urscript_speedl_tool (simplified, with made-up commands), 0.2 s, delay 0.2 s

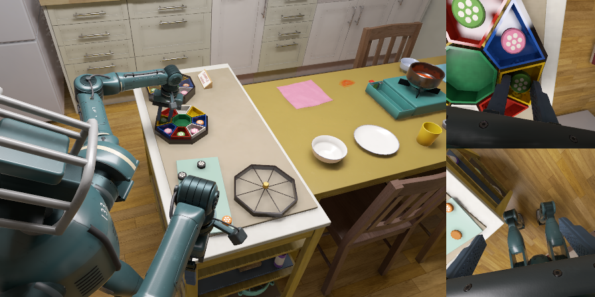R -19 684 368, 0 100 0, -18 0 -98, 110. L -195 883 1072, -22 98 -1, -97 -22 -5, 30. Base. Camera 937, 4 70 72, 100 -5 0

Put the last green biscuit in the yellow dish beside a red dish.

right: speedl(in_tool([0.000, 0.000, 0.000, 0.00, 0.00, 0.00]), a=5)
right: rq_move(0)
left: speedl(in_tool([0.000, 0.000, 0.000, 0.00, 0.00, 0.00]), a=5)
left: rq_move(177)
set_base([0.000, 0.000, 0.00])
